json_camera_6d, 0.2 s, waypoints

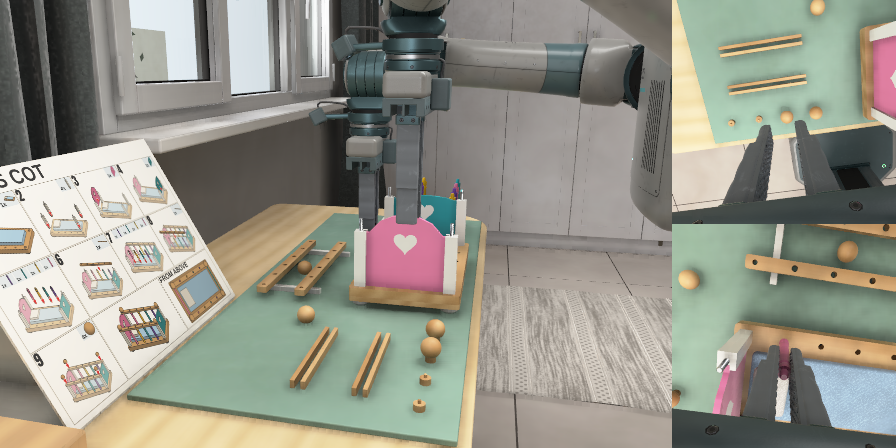R 54 19 1012, 0 97 24, 25 -23 94, 12. L 89 -16 748, 0 97 24, 25 -24 94, 26. Base. Camera 374, 0 -97 -24
{"right": {"position": [0.054, 0.019, 1.012], "rotation": [-0.969, -0.058, 0.242, 0.249, -0.234, 0.940], "gripper": 0.012}, "left": {"position": [0.089, -0.016, 0.748], "rotation": [-0.968, -0.057, 0.245, 0.251, -0.238, 0.938], "gripper": 0.026}, "base": [0.000, 0.000, 0.000]}

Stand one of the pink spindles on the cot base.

{"right": {"position": [0.054, 0.026, 1.014], "rotation": [-0.969, -0.057, 0.241, 0.248, -0.234, 0.940], "gripper": 0.000}, "left": {"position": [0.089, -0.016, 0.748], "rotation": [-0.968, -0.057, 0.245, 0.251, -0.238, 0.938], "gripper": 0.026}, "base": [0.000, 0.000, 0.000]}
